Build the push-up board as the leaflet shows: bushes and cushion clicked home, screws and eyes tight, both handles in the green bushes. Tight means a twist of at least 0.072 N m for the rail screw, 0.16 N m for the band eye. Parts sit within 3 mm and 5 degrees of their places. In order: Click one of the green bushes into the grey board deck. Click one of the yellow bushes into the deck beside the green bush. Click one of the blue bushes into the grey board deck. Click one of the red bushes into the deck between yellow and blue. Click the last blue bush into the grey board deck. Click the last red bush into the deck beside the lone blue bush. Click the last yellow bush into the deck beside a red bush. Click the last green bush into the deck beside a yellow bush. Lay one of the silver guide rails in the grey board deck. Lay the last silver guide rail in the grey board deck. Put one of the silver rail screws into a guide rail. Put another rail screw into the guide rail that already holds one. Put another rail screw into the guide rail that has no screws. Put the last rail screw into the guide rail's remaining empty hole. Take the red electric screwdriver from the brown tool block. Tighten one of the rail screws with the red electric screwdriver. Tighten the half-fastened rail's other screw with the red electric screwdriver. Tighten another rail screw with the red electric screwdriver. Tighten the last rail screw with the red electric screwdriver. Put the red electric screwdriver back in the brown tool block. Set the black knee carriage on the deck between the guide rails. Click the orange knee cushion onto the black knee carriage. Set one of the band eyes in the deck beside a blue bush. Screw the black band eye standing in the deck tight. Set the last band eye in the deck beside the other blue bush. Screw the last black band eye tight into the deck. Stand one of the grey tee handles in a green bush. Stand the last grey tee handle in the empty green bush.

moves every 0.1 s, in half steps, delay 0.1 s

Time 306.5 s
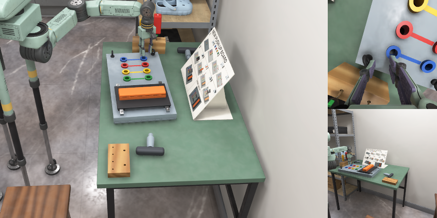C540 R495784708500600501416500446036e405731711

R546502508501470502500
R550502484502470499500
R541502462502472499500
R526500450502474499500
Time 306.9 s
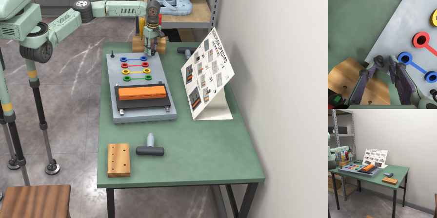C540 R503784709499600501429500430035e412731708

R501500449500474500500
R477500467499472498500
R460500484499472498500
R461500509500472500500
